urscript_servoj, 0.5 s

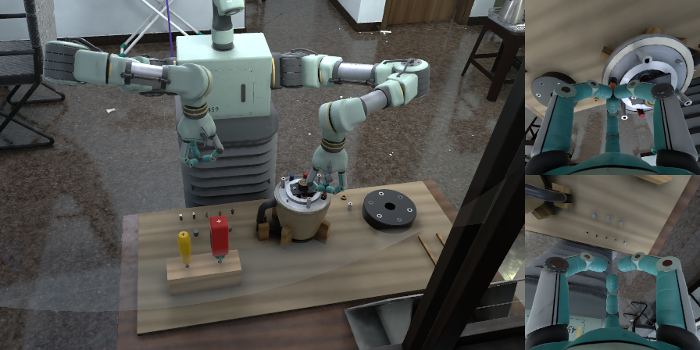R joints 127 30 -103 126 -88 93 -14, 343 -98 275, 0 0 -100, -24 -97 0, 19, tips 0 -17 132, 16 8 132, -16 9 133. L joints 111 51 -104 120 -110 103 -44, 417 239 197, 0 -1 -100, 19 -98 1, 4, tips 0 11 132, 9 -5 133, -8 -4 133. Torso joints 303. Base. Camera 1312 -103 1046, -75 14 -65, 16 99 3
servoj([2.2090, 0.5192, -1.7956, 2.2070, -1.5422, 1.6157, -0.2455]) # right
rq_move(221) # right
set_thumb([0.000, -0.017, 0.132]) # right
set_index([0.016, 0.008, 0.132]) # right
set_middle([-0.016, 0.009, 0.133]) # right
servoj([1.9394, 0.8947, -1.8224, 2.1029, -1.9146, 1.7913, -0.7670]) # left
rq_move(248) # left
set_thumb([0.000, 0.011, 0.132]) # left
set_index([0.009, -0.005, 0.133]) # left
set_middle([-0.008, -0.004, 0.133]) # left
set_torso([0.303])
set_base([0.000, 0.000, 0.0000])

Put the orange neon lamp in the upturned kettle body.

set_index([0.015, 0.008, 0.132]) # right
servoj([1.9095, 0.8971, -1.8297, 2.1092, -1.9351, 1.7665, -0.7498]) # left
rq_move(255) # left
set_thumb([0.000, 0.006, 0.129]) # left
set_index([0.000, 0.000, 0.126]) # left
set_middle([0.000, 0.001, 0.126]) # left
set_base([0.000, 0.000, 0.0001])
